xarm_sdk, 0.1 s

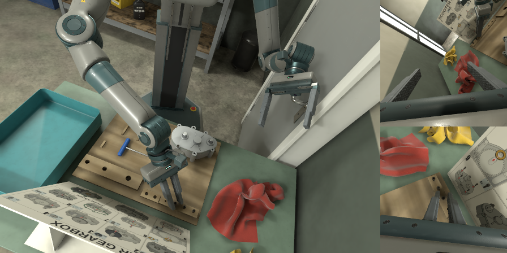R 817 -11 43, 46 33 -82, 58 -81 0, 21. L 643 289 268, 88 -32 -36, -48 -55 -68, 128. Base. Camera 1041 -102 757, -58 17 -79, 4 98 18
right.set_servo_cartesian([817.3, -11.2, 42.9, 179.8, -34.4, 35.7])
right.set_gripper_position(137)
left.set_servo_cartesian([643.0, 288.6, 268.0, -117.9, -39.5, -91.3])
left.set_gripper_position(850)
base.move(0.0, 0.0, 0.0)

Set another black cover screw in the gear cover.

right.set_servo_cartesian([817.5, -10.7, 42.7, 179.8, -34.4, 36.0])
left.set_servo_cartesian([643.0, 288.5, 267.9, -118.0, -39.5, -91.2])
base.move(0.2, 0.0, 0.0)
